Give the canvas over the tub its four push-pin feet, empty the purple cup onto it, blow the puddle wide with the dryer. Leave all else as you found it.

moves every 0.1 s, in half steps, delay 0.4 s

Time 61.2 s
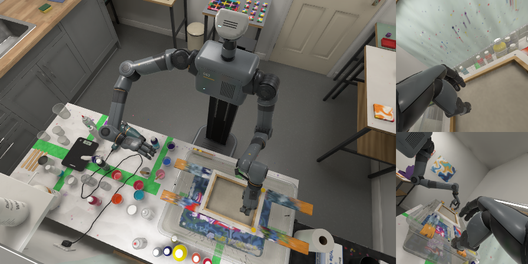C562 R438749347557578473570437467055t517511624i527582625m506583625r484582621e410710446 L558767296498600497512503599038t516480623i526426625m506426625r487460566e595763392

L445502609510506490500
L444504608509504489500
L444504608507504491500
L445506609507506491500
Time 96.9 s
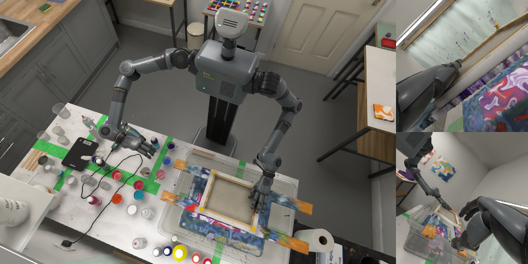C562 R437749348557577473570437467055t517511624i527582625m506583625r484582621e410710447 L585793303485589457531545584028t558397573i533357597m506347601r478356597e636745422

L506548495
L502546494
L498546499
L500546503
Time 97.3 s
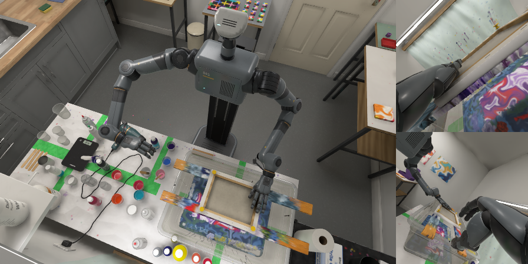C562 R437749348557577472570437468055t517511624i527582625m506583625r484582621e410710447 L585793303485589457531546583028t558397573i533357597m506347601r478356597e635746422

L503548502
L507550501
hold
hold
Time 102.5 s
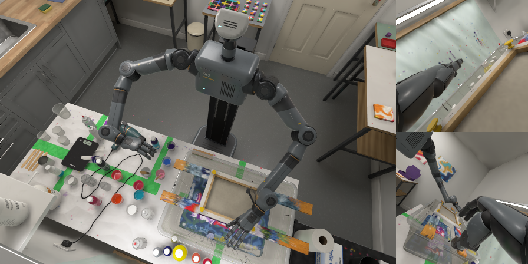C562 R437749347557578473570437467055t517511624i527582625m506583625r484582621e410710446 L551780263471589464556547569029t560397574i533357597m506347601r478356597e630723364

L434504517498454499500
L434506517500454500500t499499500
L432508518500454500500
L432508518498454499500e389516490
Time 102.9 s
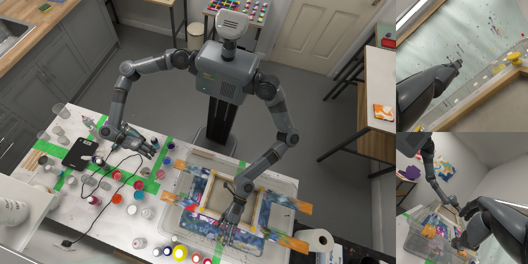C562 R438749347557578473570437467055t517511624i527582625m506583625r484582621e410710447 L538779267485588456529547584029t559397574i533357597m506347601r478356597e619741370

L431508517498454499500e384504486
L432508516498454499500t501500500e380494485
L436508516500458497500e388480484
L461502510500476497500e431480487
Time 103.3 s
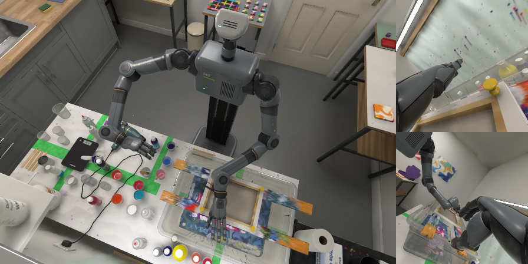C562 R438749347557578473570437467055t517511624i527582625m506583625r484582621e410710446 L525780271501589454497546589028t559397574i533357597m506347601r478356597e598752371

L486500505500492500500t497499500e479490494
Le498498499
hold
L503500500t501500500
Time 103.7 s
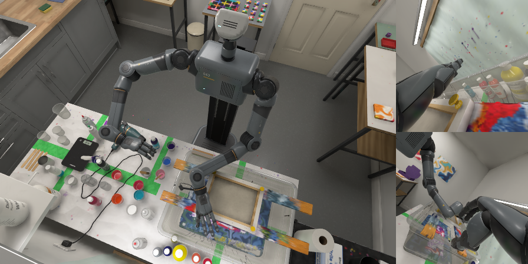C562 R437749347557578473570437467055t517511624i527582625m506583625r484582621e410710447 L511782274516588456470547583029t560397574i533357597m506347601r478356597e573751368

Lt501500500e513488480
Le526472460
Lt500501500e527464452
Lt501500500e523460454
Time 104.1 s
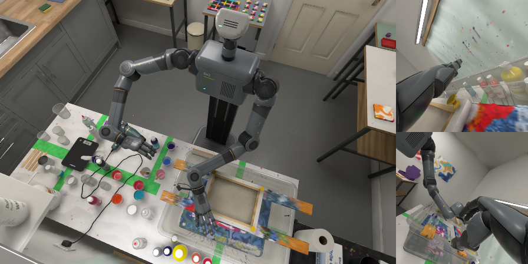C562 R438749347557578473570437467055t517511624i527582625m506583625r484582621e410710446 L512782275516588456468547582028t557396574i533357597m506347601r478356597e570750367

Lt499500500e519456456
Le515452458
Le509448459
L500500500501500498500e505446461
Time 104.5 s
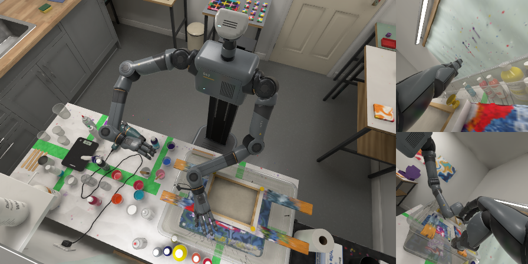C562 R438749347557578473570437467055t517511624i527582625m506583625r484582621e410710446 L511782274517588456468547582028t559397574i533357597m506347601r478356597e574745360

Le501444463
Le497442468
Le492442471
L500498500e494458482
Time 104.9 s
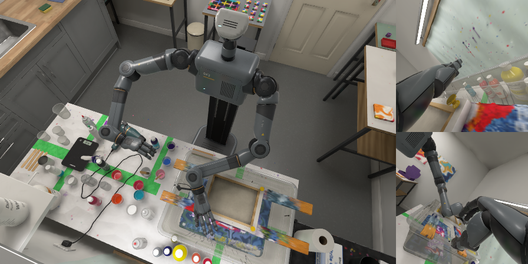C562 R438749347557578473570437467055t517511624i527582625m506583625r484582621e410710446 L511782275517588455469548582028t558397574i533357597m506347601r478356597e578732349

hold
hold
hold
L502506501
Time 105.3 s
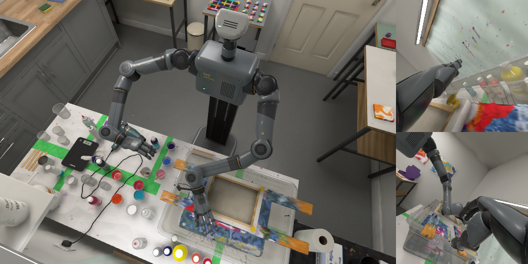C562 R438749347557578473570437467055t517511624i527582625m506583625r484582621e410710446 L511782274517588455469548582028t558397574i533357597m506347601r478356597e577722344

L502530501
L502554501
L500552503
L500536503
L502518501
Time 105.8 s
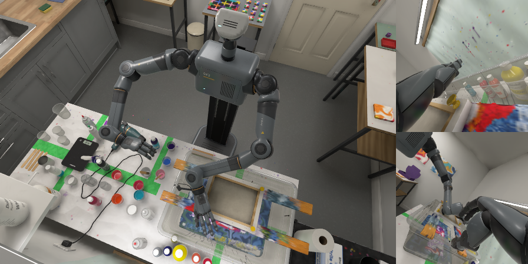C562 R438749347557578473570437467055t517511624i527582625m506583625r484582621e410710446 L512783274517588456469547582028t558397574i533357597m506347601r478356597e576722344

Lt501500500
hold
hold
L503508500t499500500
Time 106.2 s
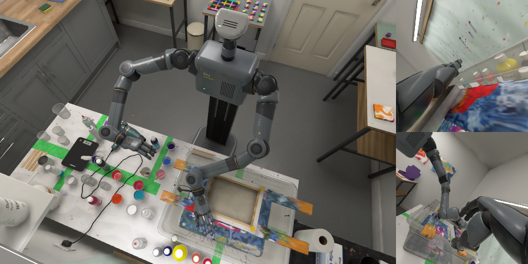C562 R438749347557578473570437467055t517511624i527582625m506583625r484582621e410710446 L512793275517588456469547583028t558397574i533357597m506347601r478356597e574725346

L503512500
L502514504
L502516507
L501520506500500500500e496502502
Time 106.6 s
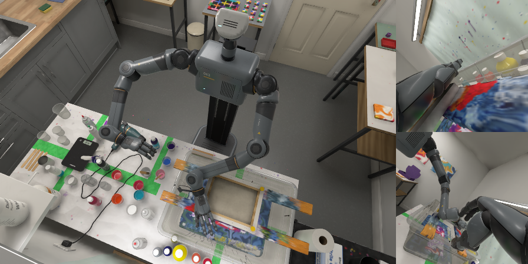C562 R438749347557578473570437467055t517511624i527582625m506583625r484582621e410710446 L512793275517588456469547583028t559397574i533357597m506347601r478356597e574726346

L501522506
L499522504
L500526503
L504528505
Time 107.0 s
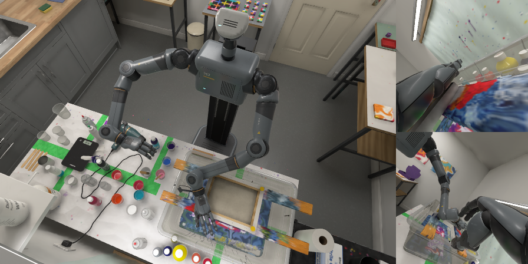C562 R438749347557578473570437467055t517511624i527582625m506583625r484582621e410710446 L512793275517588456469547583028t558397574i533357597m506347601r478356597e574726346

L505532506
hold
hold
L502528507
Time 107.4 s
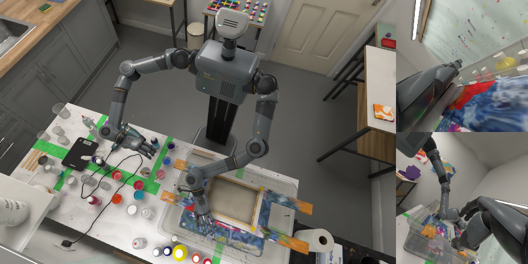C562 R438749347557578473570437467055t517511624i527582625m506583625r484582621e410710446 L511793275516589457468546583028t558397574i533357597m506347601r478356597e573725346

L501524508
L503524502
L507524498
L504524501
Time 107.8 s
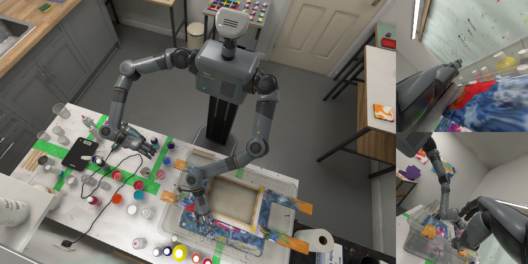C562 R438749348557578473570437467055t517511624i527582625m506583625r484582621e410710446 L512794275516589458468545583028t558397574i533357597m506347601r478356597e573725346

L504524505
L506524505
L508524506
L502524504
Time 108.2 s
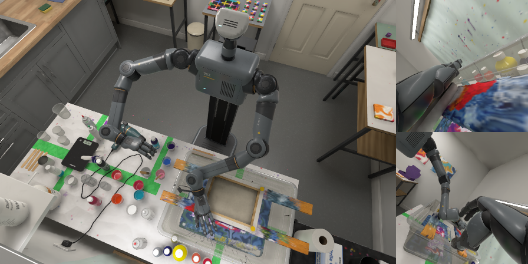C562 R438749348557578473570437467055t517511624i527582625m506583625r484582621e410710446 L512794275516589457468546583028t558397574i533357597m506347601r478356597e573726346

L496524502
L499526504
L504528505
hold
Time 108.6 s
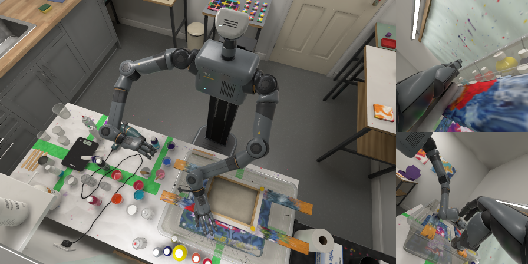C562 R438749347557578473570437467055t517511624i527582625m506583625r484582621e410710446 L512793275516589457468546583028t558397574i533357597m506347601r478356597e573726346

hold
L503520502
L503514502
L502522507
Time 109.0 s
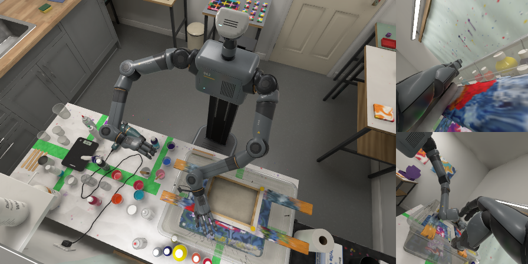C562 R438749347557578473570437467055t517511624i527582625m506583625r484582621e410710446 L512793275516589457468546583028t558397574i533357597m506347601r478356597e573726346

L500532513
L506534512
L512534507
L511528496
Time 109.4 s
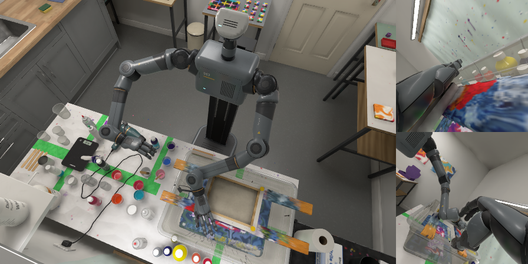C562 R438749347557578473570437467055t517511624i527582625m506583625r484582621e410710446 L512793275516589457468546583028t558397574i533357597m506347601r478356597e573726346

L505528491
L499526494
L496528499
L499530502
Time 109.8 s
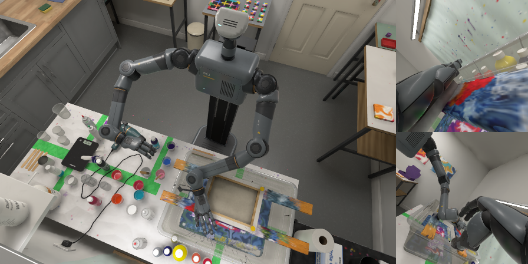C562 R437749348557577473570437467055t517511624i527582625m506583625r484582621e410710446 L512794276516589457468546583028t558397574i533357597m506347601r478356597e574726346

L505532504
L508532503
hold
hold
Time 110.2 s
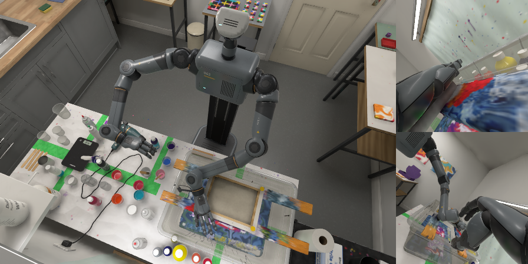C562 R438748348557578473570437468055t517511624i527582625m506583625r484582621e410710446 L511794275516588456468547582028t558397574i533357597m506347601r478356597e572727347

hold
L504504498e501494496
L504476495e513480487
L508448493e525472484
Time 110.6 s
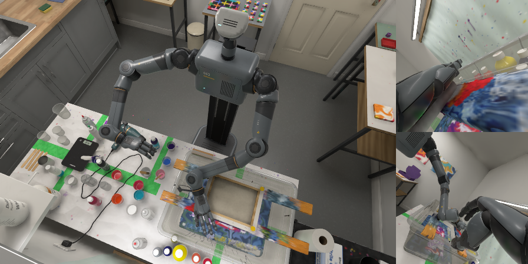C562 R438749348557578473570437468055t517511624i527582625m506583625r484582621e410710446 L511794276516589457468546583028t558397574i533357597m506347601r478356597e573727347

L518432504497504500500e545466482
L548444520497514500500e584464484
L580466534498522499500e619462494
L602484541500526500500e638458509
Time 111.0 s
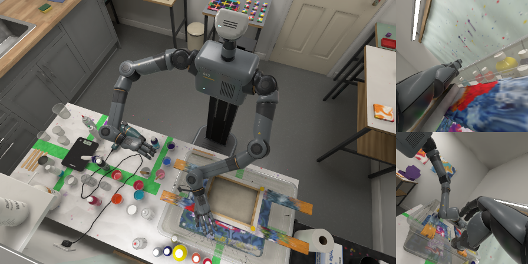C562 R437749346557578473570437467055t517511624i527582625m506583625r484582621e410710447 L512789275517589457469546583028t558397574i533357597m506347601r478356597e576723344

L612494544502530501500e643452525
L616498547502532501500e639442540
L617498548500530500500
L614502548500530500500
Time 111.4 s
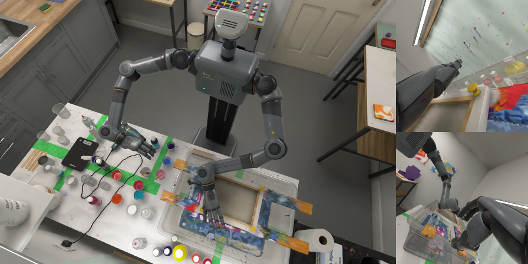C562 R438749347557577473570437467055t517511624i527582625m506583625r484582621e410710447 L527780281510588454481547586028t558397574i533357597m506347601r478356597e599715343

L614508548500532500500
L616510547502532501500
L614512546502532501500
L614512546500532500500
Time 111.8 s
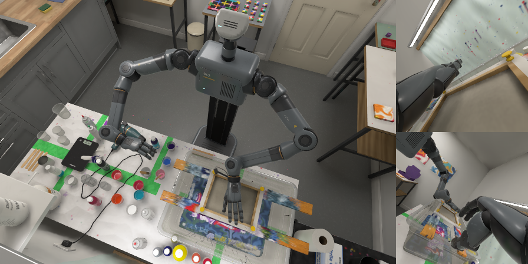C562 R438749347557578473570437467055t517511624i527582625m506583625r484582621e410710446 L549779290500588452499548588028t558397574i533357597m506347601r478356597e621705350

L608512544501528498500
L569510528504518498500
L525506510
hold
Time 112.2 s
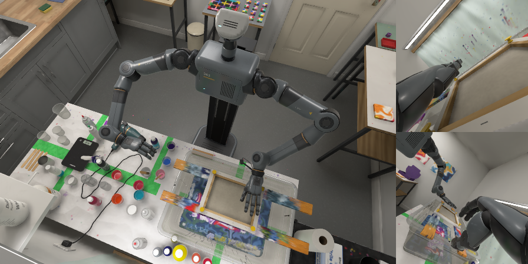C562 R438749347557578473570437467055t517511624i527582625m506583625r484582621e410710446 L573781300489588453520548585028t558397574i533357597m506347601r478356597e641691367

L498502499
hold
hold
hold
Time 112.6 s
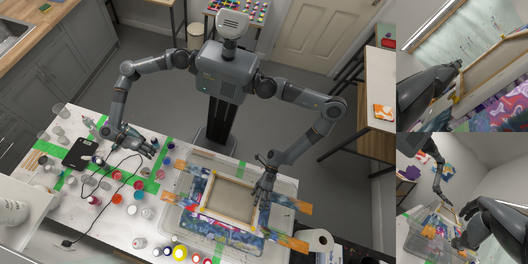C562 R438749347557578473570437467055t517511624i527582625m506583625r484582621e410710446 L585782305484588456530547583028t558397574i533357597m506347601r478356597e645683376

hold
Le505506506
Le509510512
L502502501e511514516
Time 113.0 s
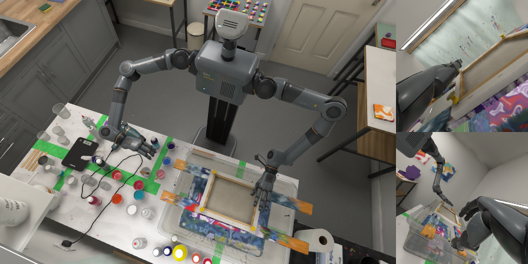C562 R438749347557578473570437467055t517511624i527582625m506583625r484582621e410710446 L584782305485588456530547583028t558397574i533357597m506347601r478356597e645683376

Le507512511
Le507510511
Le509512515
Le507514513
